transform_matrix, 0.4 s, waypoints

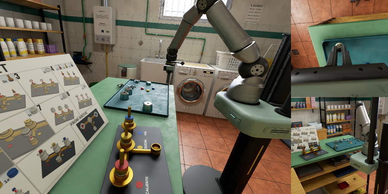R 363 -367 926, 0 0 -100, 18 98 0, 11. Base. Camera 578 654 1210, -5 -92 -39, -100 2 8
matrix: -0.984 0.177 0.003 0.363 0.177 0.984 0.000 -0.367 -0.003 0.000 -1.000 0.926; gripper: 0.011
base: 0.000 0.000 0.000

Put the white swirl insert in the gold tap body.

matrix: -0.984 0.176 0.000 0.394 0.176 0.984 0.002 -0.227 0.001 0.002 -1.000 0.936; gripper: 0.000
